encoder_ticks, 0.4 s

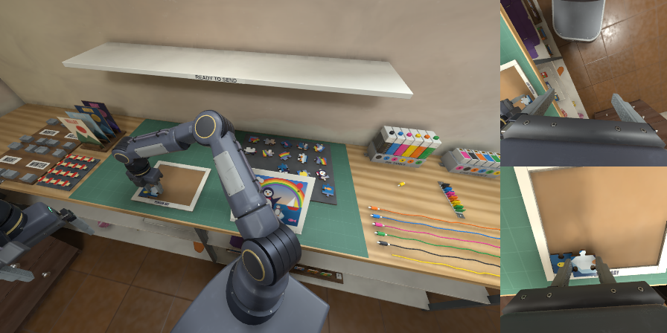R joints 14 58 35 70 -53 71 -84, 594 -171 36, 0 0 -100, -90 -43 0, 44. L joints -25 23 3 89 -19 79 33, 436 89 240, 0 0 -100, 0 100 0, 110. Torso joints 483. Base. Head -53 49. Camera 20 -63 674, 39 -53 -75, -80 -60 0
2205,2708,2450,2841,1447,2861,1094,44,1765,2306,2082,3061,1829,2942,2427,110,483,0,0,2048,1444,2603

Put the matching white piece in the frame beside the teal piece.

2206,2718,2444,2842,1442,2849,1096,35,1765,2306,2082,3061,1829,2942,2427,110,483,0,0,2048,1444,2603
